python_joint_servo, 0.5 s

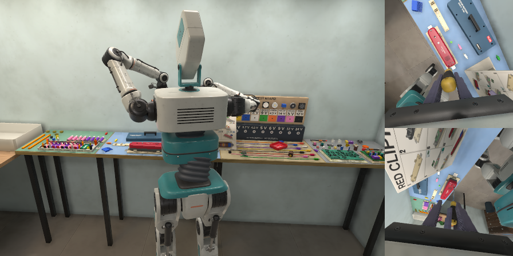R joints 73 45 -58 118 -77 72 -19, 390 -18 254, 0 68 -73, -100 0 0, 44. L joints 140 23 -126 116 130 -65 121, 359 96 229, 0 0 -100, 79 -61 0, 35. Torso joints 381. Base. Camera -1049 264 712, 91 -23 -35, -24 -97 2
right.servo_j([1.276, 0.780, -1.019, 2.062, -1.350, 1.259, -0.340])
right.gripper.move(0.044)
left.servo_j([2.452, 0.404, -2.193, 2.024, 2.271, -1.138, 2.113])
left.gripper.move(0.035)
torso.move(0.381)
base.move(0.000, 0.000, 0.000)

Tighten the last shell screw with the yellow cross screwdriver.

right.servo_j([1.277, 0.777, -1.020, 2.058, -1.350, 1.260, -0.342])
left.servo_j([2.411, 0.416, -2.177, 2.035, 2.223, -1.139, 2.005])
left.gripper.move(0.001)
